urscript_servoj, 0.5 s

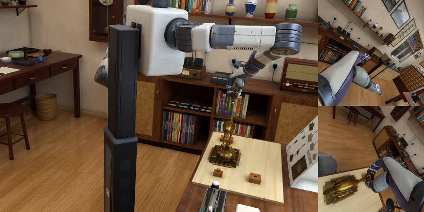R joints 99 50 -120 116 113 -37 -45, 420 -114 332, -1 -1 -100, -4 100 -1, 23, tips 15 28 124, 24 66 125, 6 67 125, -10 43 56, -22 42 51. L joints -29 12 86 131 102 -68 43, 264 492 533, 79 -59 -14, -60 -80 -4, 96, tips 15 12 123, 21 -106 124, 4 -106 125, -13 -107 122, -28 -104 102. Torso joints 885. Base. Camera -566 -1277 782, 42 84 -34, 90 -43 6
servoj([1.7322, 0.8751, -2.0878, 2.0238, 1.9734, -0.6486, -0.7835]) # right
rq_move(193) # right
set_thumb([0.015, 0.028, 0.124]) # right
set_index([0.024, 0.066, 0.125]) # right
set_middle([0.006, 0.067, 0.125]) # right
set_ring([-0.010, 0.043, 0.056]) # right
set_little([-0.022, 0.042, 0.051]) # right
servoj([-0.5100, 0.2167, 1.4992, 2.2791, 1.7859, -1.1811, 0.7520]) # left
rq_move(0) # left
set_thumb([0.015, 0.012, 0.123]) # left
set_index([0.021, -0.106, 0.124]) # left
set_middle([0.004, -0.106, 0.125]) # left
set_ring([-0.013, -0.107, 0.122]) # left
set_little([-0.028, -0.104, 0.102]) # left
set_torso([0.885])
set_base([0.000, 0.000, 0.0000])

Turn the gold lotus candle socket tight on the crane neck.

servoj([1.9318, 0.8497, -2.3619, 2.1999, 1.2503, -0.3842, 0.3019]) # right
rq_move(232) # right
set_thumb([0.016, 0.038, 0.121]) # right
set_index([0.023, 0.060, 0.123]) # right
set_middle([0.006, 0.060, 0.123]) # right
set_little([-0.021, 0.042, 0.051]) # right
servoj([-0.5090, 0.2110, 1.4968, 2.2799, 1.7854, -1.1814, 0.7468]) # left
set_torso([0.887])
